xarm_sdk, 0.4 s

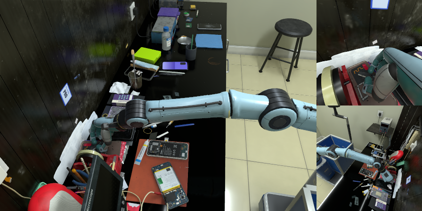R 77 1065 32, -38 32 -87, 64 77 0, 5, tips 21 38 128, 22 68 130, 8 53 75, -12 49 68, -26 49 61. Camera -438 687 801, 70 17 -69, 20 -98 -4
arm.set_servo_cartesian([77.3, 1065.0, 31.7, 180.0, -29.9, 140.5])
arm.set_gripper_position(40)
arm.move_thumb(21.2, 37.7, 128.0)
arm.move_index(21.8, 68.2, 130.4)
arm.move_middle(7.7, 53.4, 75.5)
arm.move_ring(-12.1, 49.4, 67.7)
arm.move_little(-25.7, 49.2, 61.4)

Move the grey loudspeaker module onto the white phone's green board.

arm.set_servo_cartesian([79.4, 1050.5, 49.0, 180.0, -29.8, 143.6])
arm.set_gripper_position(0)
arm.move_thumb(20.2, 40.7, 127.0)
arm.move_index(21.8, 65.2, 128.4)
arm.move_middle(7.7, 52.6, 78.6)
arm.move_ring(-11.9, 49.8, 69.6)
arm.move_little(-25.0, 48.6, 63.5)
